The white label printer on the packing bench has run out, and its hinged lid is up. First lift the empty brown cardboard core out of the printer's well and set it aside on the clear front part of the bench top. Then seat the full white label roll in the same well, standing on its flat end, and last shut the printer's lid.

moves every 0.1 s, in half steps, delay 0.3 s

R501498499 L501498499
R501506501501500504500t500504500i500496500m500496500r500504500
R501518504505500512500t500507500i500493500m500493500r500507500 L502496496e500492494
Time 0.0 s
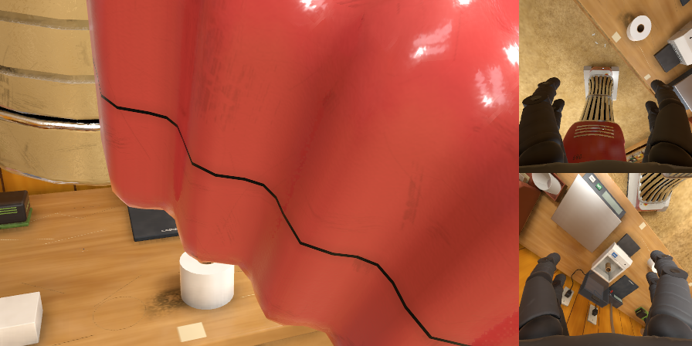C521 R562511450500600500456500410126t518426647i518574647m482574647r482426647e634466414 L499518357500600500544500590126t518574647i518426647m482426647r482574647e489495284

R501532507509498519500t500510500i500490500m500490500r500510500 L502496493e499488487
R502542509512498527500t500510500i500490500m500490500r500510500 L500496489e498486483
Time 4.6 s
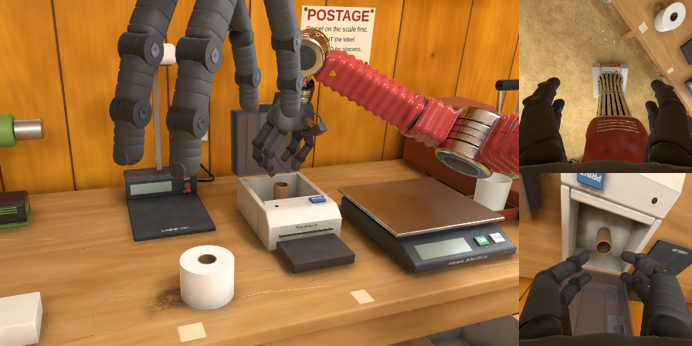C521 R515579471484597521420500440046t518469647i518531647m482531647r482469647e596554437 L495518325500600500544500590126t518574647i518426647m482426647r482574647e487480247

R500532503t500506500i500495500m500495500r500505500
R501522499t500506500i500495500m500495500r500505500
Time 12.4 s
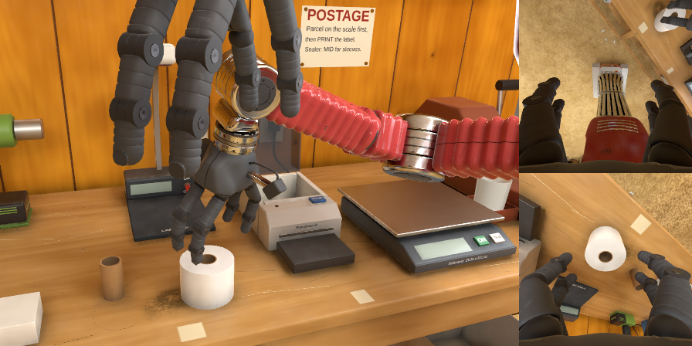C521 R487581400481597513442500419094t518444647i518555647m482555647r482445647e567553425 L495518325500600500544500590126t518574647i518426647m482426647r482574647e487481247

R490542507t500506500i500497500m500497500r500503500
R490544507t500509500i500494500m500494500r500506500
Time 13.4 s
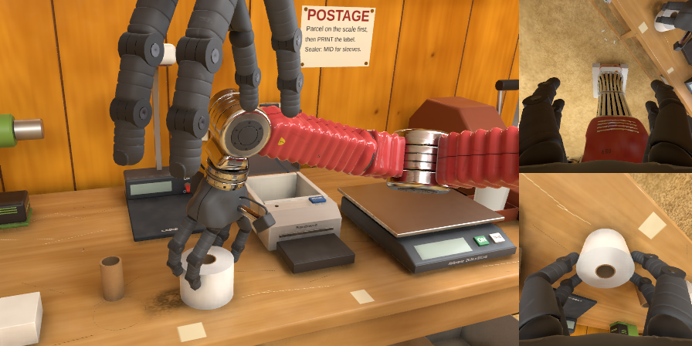C521 R484595402482597513442500419075t518453647i518545647m482544647r482455647e568559423 L495518325500600500544500590126t518574647i518426647m482426647r482574647e487480247

Ri500483498
hold
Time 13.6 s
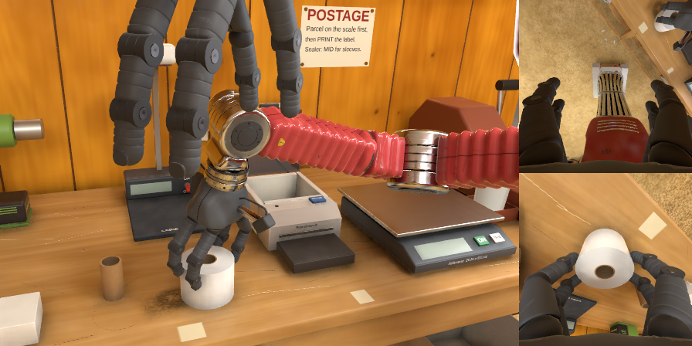C521 R484595402482597513442500419071t518455647i518542647m482542647r482456647e568559423 L495518325500600500544500590126t518574647i518426647m482426647r482574647e487481247

hold
R506476497
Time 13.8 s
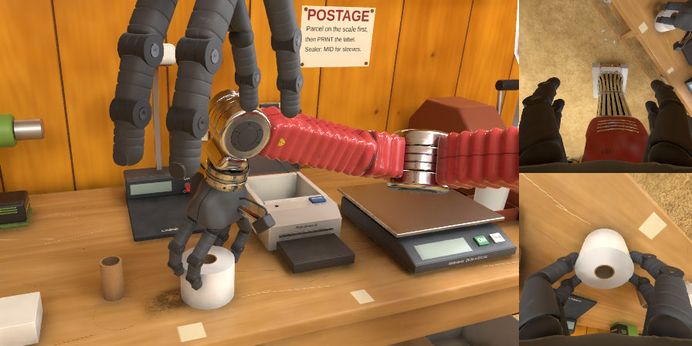C521 R484595402482597513442500419070t519456647i518542647m482541647r482456647e569559423 L495518325500600500544500590126t518574647i518426647m482426647r482574647e487481247

R507452496
R512426495
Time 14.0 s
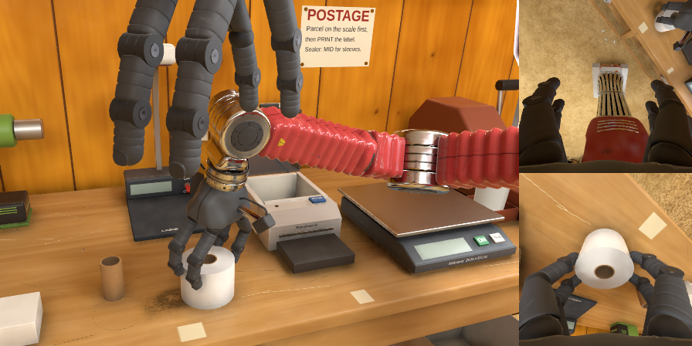C521 R484595402482597513442500419070t519456647i518542647m482541647r482457647e569559423 L495518325500600500544500590126t518574647i518426647m482426647r482574647e487481247

R517412498500502500500e495452513
R525410518500506500500e510438526
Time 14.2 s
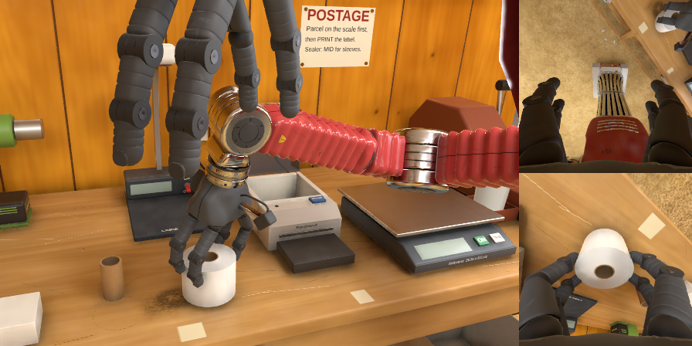C521 R485592402482597513442500419070t519455647i518542647m482541647r482457647e568558423 L495518325500600500544500590126t518574647i518426647m482426647r482574647e487481247

R532418541500510500500e525428536
R539444562500518500500e538448535
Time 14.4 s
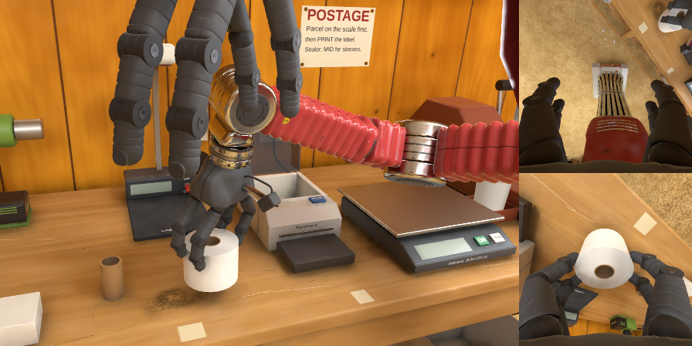C521 R486584401482597513442500419070t519455647i518542647m482541647r482457647e568556424 L495518325500600500544500590126t518574647i518426647m482426647r482574647e487481247

R541470579500524500500e547476530
R540490588499524499500e553490528
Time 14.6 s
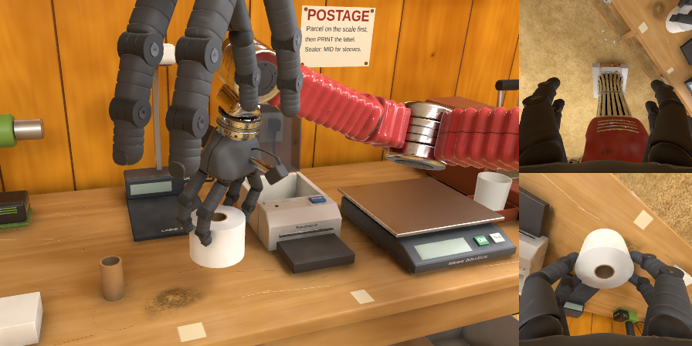C521 R489575404482597514439500421070t519455647i518542647m482541647r482457647e568549427 L495518325500600500544500590126t518574647i518426647m482426647r482574647e487480247

R539498592500524500500
R540500594500524500500
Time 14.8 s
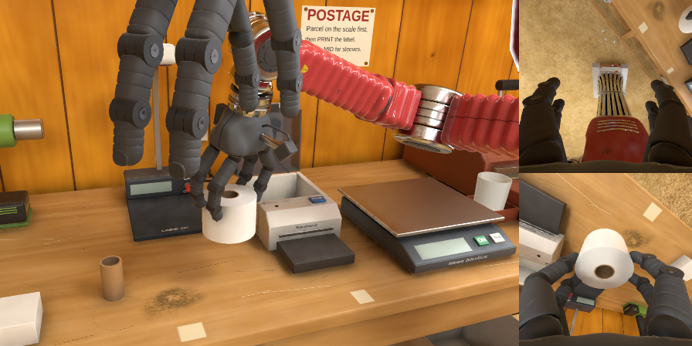C521 R493571412483597515433500426070t519455647i518542647m482541647r482457647e573543431 L495518325500600500544500590126t518574647i518426647m482426647r482574647e487480247

R540500591500524500500
R539500592500524500500
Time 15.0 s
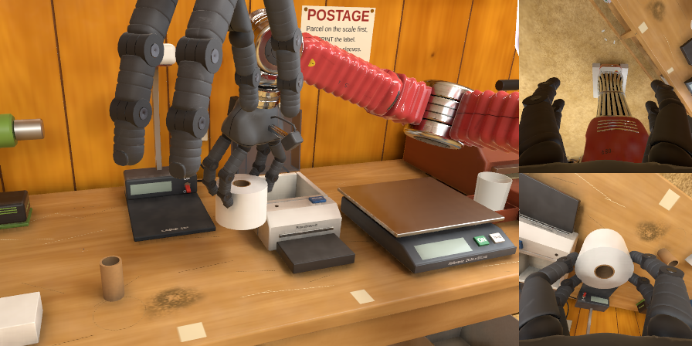C521 R497570422485598516427500432070t519455647i518542647m482541647r482457647e578541434 L495518325500600500544500590126t518574647i518426647m482426647r482574647e487480247

R538500591501522499500
R539500589501522499500
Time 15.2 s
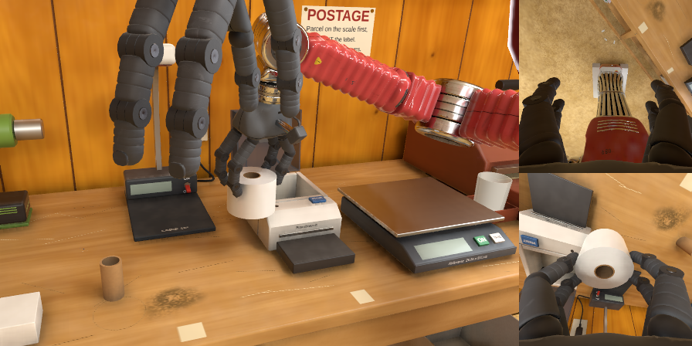C521 R502571432486598517421500439070t519455647i518542647m482541647r482457647e584541436 L495518325500600500544500590126t518574647i518426647m482426647r482574647e487480247

R539500589501524501500
R538500585501522501500
